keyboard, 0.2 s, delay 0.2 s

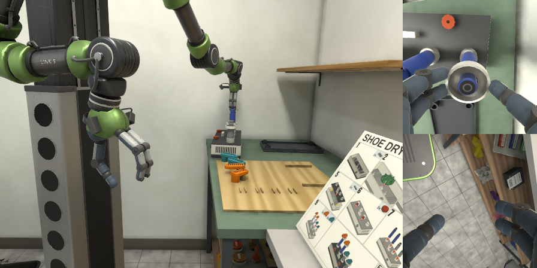R -149 205 546, 35 93 -12, 88 -37 -31, 60, tips 0 -39 145, 12 38 146, -12 38 146. L 186 179 1615, -1 100 0, 20 0 98, 46, tips 0 31 145, 12 -33 147, -12 -32 147. Base. Camera 396, 0 21 98, 100 -1 0

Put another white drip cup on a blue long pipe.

L> r1 w1 x1 thumb 0 8 1 index 0 -7 1 middle 0 -7 1
